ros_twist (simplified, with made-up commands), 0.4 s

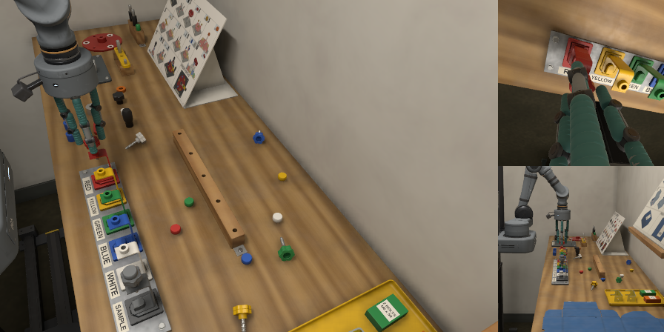R 314 183 141, 0 -1 -100, 85 -53 0, 40. Base. Camera 318 -529 672, 36 63 -69, 89 -46 4

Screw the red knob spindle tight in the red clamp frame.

twist: {linear: {x: 0.000, y: 0.000, z: 0.000}, angular: {x: 0.01, y: 0.00, z: 1.78}}
gripper: {position: 0.027}
cmd_vel: {linear: {x: 0.000, y: 0.000}, angular: {z: 0.000}}
